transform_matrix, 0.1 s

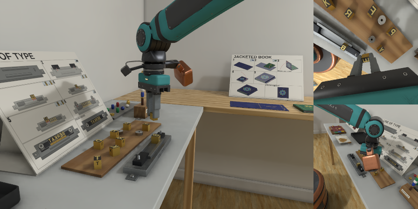R 600 -343 83, 0 -1 -100, 82 -57 0, 21. Camera 330 274 262, 38 -90 -22, -92 -39 1
matrix: 0.566 0.824 -0.001 0.600 0.824 -0.566 -0.006 -0.343 -0.006 0.003 -1.000 0.083; gripper: 0.021

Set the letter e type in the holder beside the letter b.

matrix: 0.147 0.989 0.001 0.574 0.989 -0.147 -0.005 -0.286 -0.005 0.002 -1.000 0.081; gripper: 0.000
